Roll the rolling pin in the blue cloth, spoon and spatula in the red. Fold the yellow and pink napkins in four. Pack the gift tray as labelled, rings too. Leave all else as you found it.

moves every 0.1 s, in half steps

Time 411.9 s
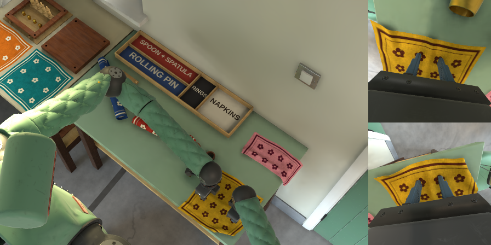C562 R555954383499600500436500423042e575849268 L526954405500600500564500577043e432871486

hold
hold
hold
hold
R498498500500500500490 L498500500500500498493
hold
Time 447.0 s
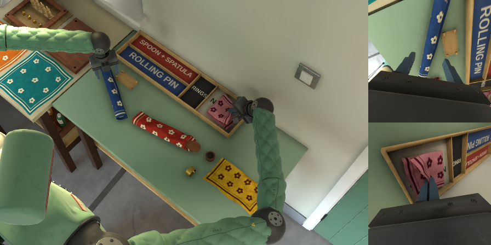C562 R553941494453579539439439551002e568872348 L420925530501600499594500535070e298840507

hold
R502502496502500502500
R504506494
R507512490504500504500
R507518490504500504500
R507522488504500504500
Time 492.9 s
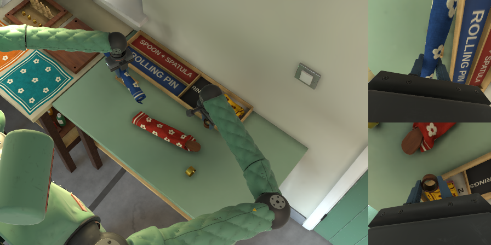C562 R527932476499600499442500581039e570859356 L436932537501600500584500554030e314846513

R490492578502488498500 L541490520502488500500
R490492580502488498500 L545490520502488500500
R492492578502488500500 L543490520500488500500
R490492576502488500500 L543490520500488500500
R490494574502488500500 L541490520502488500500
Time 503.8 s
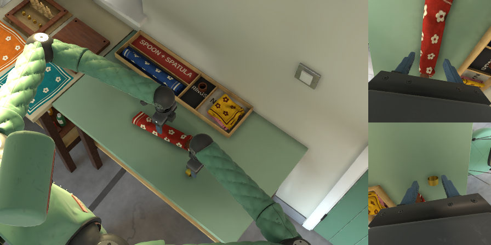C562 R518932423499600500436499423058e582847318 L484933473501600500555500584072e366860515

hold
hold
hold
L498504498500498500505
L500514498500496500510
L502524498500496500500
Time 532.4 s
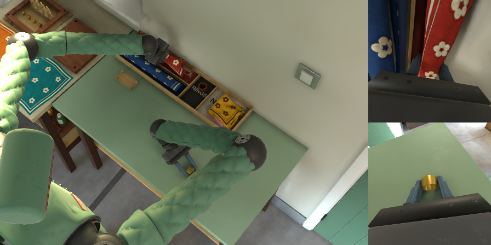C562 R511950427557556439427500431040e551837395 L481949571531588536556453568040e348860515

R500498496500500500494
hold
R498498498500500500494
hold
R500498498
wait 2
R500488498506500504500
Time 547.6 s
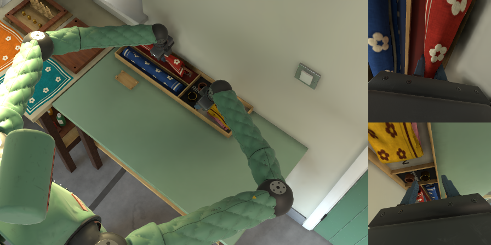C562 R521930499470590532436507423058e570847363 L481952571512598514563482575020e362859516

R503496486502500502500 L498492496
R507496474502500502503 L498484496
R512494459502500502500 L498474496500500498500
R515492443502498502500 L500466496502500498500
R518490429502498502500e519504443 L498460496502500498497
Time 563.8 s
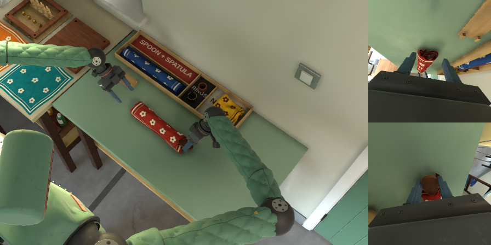C562 R506947454451585481446453430039e572857351 L440939512552577464564493577066e295855502

R506498504475502519500e478522545 L501498490498500502500
R506496504475500519500 L500498492498500502500
R504496504475500519500 L500496492500500502500
R504496502477500517500 L500496492500500502503
R502496500479500517500 L500498492500500502500
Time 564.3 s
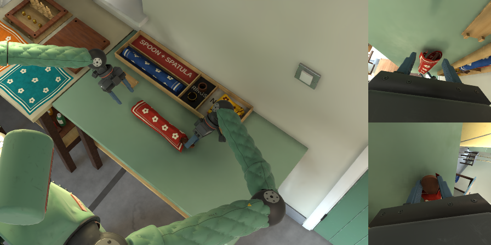C562 R508946456438569463456430444039e568863359 L440940510551578463564495577066e295855503

R502496500479500515500 L502498494500500502504
R502498500481500513500e474520541 L502496494500500502500
R502498500485500511500 L500496496500500502500
R500498498492500508500
hold
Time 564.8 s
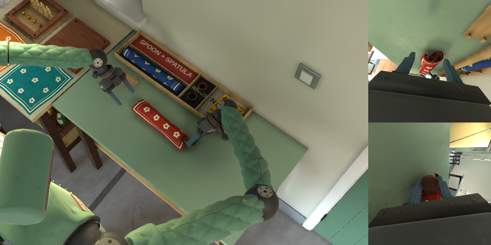C562 R508946457431556454465419454039e563867365 L440940509550578463564496577070e296855503

hold
hold
hold
hold
L502496496
hold
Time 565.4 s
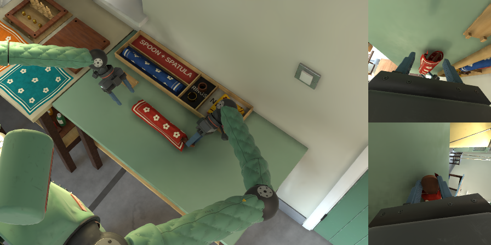C562 R508946457431556454464419454039e563867365 L441940509550578463564496577070e296855503

hold
hold
L502502494496500496485
L504508492492500492469
L507514488489500489500
L509520484487500489474
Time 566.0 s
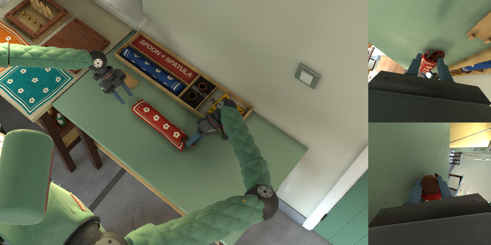C562 R508946457431556455464419454039e563867365 L442942508554574459564497577039e296858502

L511520485489500489500
L511518485491500489500
L509516484490500491497e518524501
L509514486492500494494
L511514489494500494500
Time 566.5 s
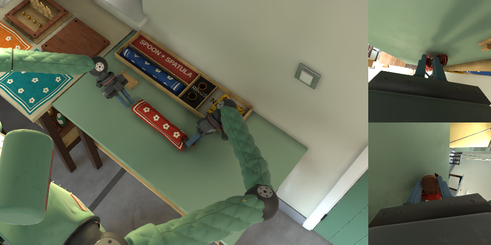C562 R508946457431556455464419454039e563867365 L444947505559564452564499577018e298864501

L509514488494500494497
L507510490494500496500
L504504494496500496500
L502500496498500498500
L502498496
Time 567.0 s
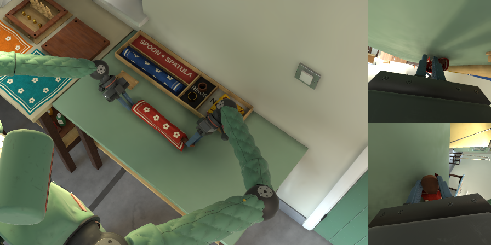C562 R508946457431556454464419454039e563867365 L446951503562560449564499577015e299867500

hold
hold
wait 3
L502498496
L506498492
L511498489
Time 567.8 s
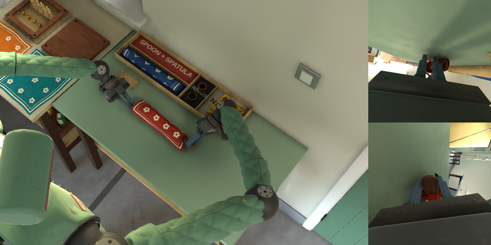C562 R508946457431556455464419454039e563867365 L447951503562560449564500577015e300868501

L513498487
L513498487
L513498487
L511496489
L509496490
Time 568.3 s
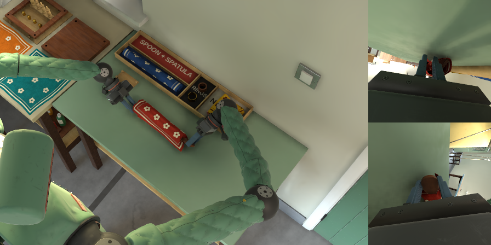C562 R508946457431556454464419454039e563867365 L450951500562560449564500577015e302869501

hold
hold
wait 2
L500498496500500500493
L500498496500500500493
L500496498500500500493
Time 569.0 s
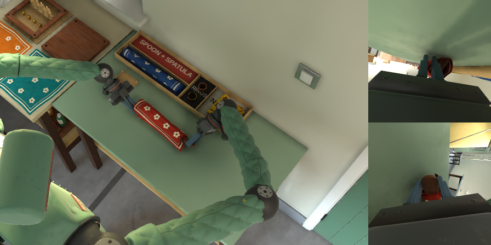C562 R508946457431556454464419454039e563867365 L451951499562560449564500577005e302869501

L500496498500500500495
hold
hold
hold
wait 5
L496496502
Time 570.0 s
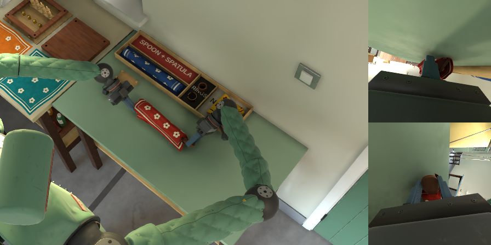C562 R508946457431556454464419454039e563867365 L450951499562560449564500577000e302869501

L490496505
L485496509
L481496513498500498500
L481496511
L486498507500500498514e504504500
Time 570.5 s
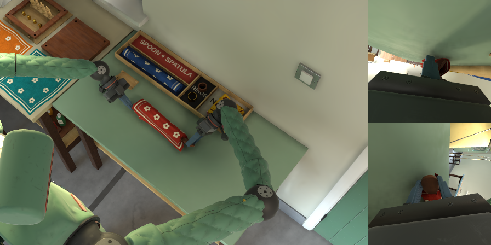C562 R508946457431556454464419454039e563867365 L446951503563558448564500577000e299869500

L492498502500500498500e508502502
L494496496498500498528
L492496492
L491498489498500498515
L492498492
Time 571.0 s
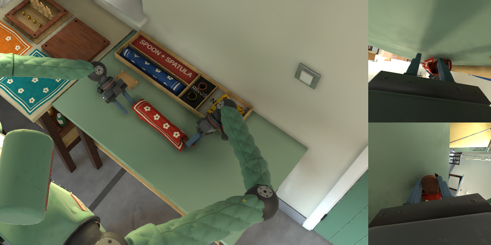C562 R508946457431556454464419454039e563867365 L444951502564556447564500577042e297868499

L494498494498500498500
hold
L498496496
L500496496
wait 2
L502498496
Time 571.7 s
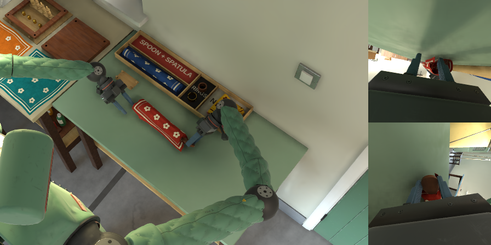C562 R508946457431556454464419454039e563867365 L443951501564556447564500577042e297868499

L506498492
L513498489
L517496485
L519496485
L517498485
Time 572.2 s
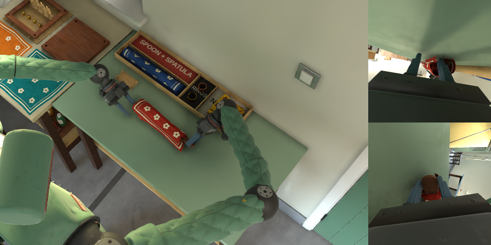C562 R508946457431556454464419454039e563867365 L447951499564556447564500577042e299870499

L513498489
L508498492
L504496494
hold
hold
hold
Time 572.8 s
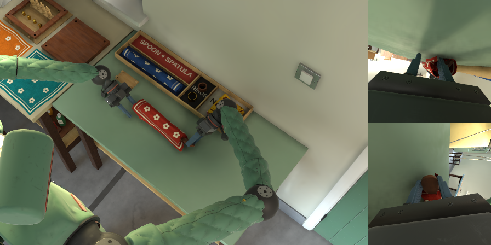C562 R508946457431556454464419454039e563867365 L449951497564556447564500577042e300871499

L502498496500500500489
L502498494500500500478
L500496494
L498496494500500500490
L498498494
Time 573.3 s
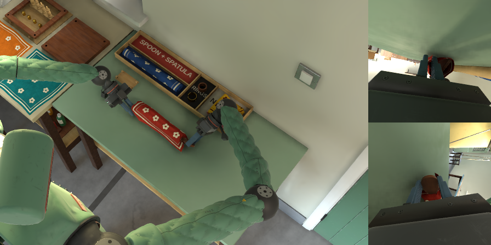C562 R508946457431556454465419453039e563867365 L449951497564555447564500577010e300871499

L498498494
L500496496500500500495
L500496496500500500495
hold
hold
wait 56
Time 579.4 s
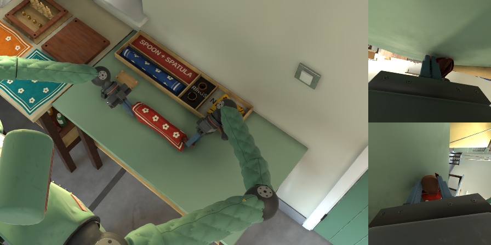C562 R508946457431556454465419453039e563867365 L449951496564555447564500577003e300871499

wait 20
L496498496
L494498494
L493496490
L491496485
L489496483
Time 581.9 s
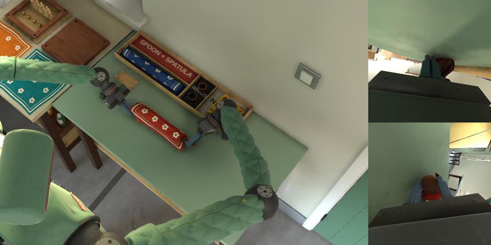C562 R508946457431556454465419453039e563867365 L447951495564555447564500577003e298870499

L489498483e502498502
L489498485
L489496487
L491498487
L494496492
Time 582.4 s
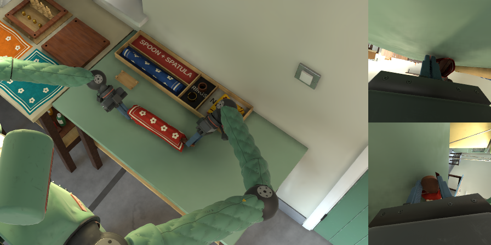C562 R508946457431556454465419453039e563867365 L445951491564555447564500577003e296869498

L496496494
hold
hold
hold
L502496502
L506496506
